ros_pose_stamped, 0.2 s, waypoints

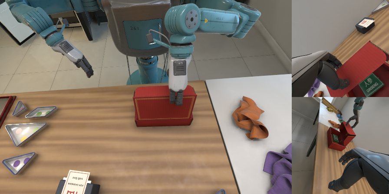R 435 -256 167, 0 0 -100, 63 78 0, 69, tips 15 5 125, 21 88 126, 4 89 126. L 606 108 209, -11 0 -99, -99 -1 11, 40, tips 15 -19 124, 21 -74 126, 4 -75 125. Base. Camera 885 45 633, -53 -6 -84, 0 100 -7
right_pose: {position: {x: 0.4348, y: -0.2560, z: 0.1674}, orientation: {x: -0.332, y: -0.943, z: -0.001, w: 0.001}}
right_gripper: {position: 0.0688}
right_thumb: {thumb_x: 0.0151, thumb_y: 0.0047, thumb_z: 0.1245}
right_index: {index_x: 0.0212, index_y: 0.0884, index_z: 0.1256}
right_middle: {middle_x: 0.0038, middle_y: 0.0887, middle_z: 0.1258}
left_pose: {position: {x: 0.6056, y: 0.1080, z: 0.2088}, orientation: {x: 0.708, y: -0.704, z: -0.039, w: 0.037}}
left_gripper: {position: 0.0400}
left_thumb: {thumb_x: 0.0153, thumb_y: -0.0194, thumb_z: 0.1243}
left_index: {index_x: 0.0207, index_y: -0.0740, index_z: 0.1258}
left_middle: {middle_x: 0.0040, middle_y: -0.0748, middle_z: 0.1253}
base: {forward: 0.0000, left: 0.0000, turn_left: 0.000}

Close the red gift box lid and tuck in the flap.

right_pose: {position: {x: 0.4350, y: -0.2559, z: 0.1670}, orientation: {x: -0.332, y: -0.943, z: 0.002, w: 0.001}}
right_gripper: {position: 0.0692}
right_thumb: {thumb_x: 0.0151, thumb_y: 0.0048, thumb_z: 0.1246}
right_index: {index_x: 0.0211, index_y: 0.0886, index_z: 0.1256}
right_middle: {middle_x: 0.0038, middle_y: 0.0889, middle_z: 0.1258}
left_pose: {position: {x: 0.5401, y: 0.1073, z: 0.1467}, orientation: {x: 0.705, y: -0.698, z: 0.084, w: -0.089}}
left_gripper: {position: 0.0408}
left_thumb: {thumb_x: 0.0154, thumb_y: -0.0185, thumb_z: 0.1247}
left_index: {index_x: 0.0217, index_y: -0.0747, index_z: 0.1249}
left_middle: {middle_x: 0.0040, middle_y: -0.0745, middle_z: 0.1253}
base: {forward: -0.0003, left: -0.0007, turn_left: 0.000}
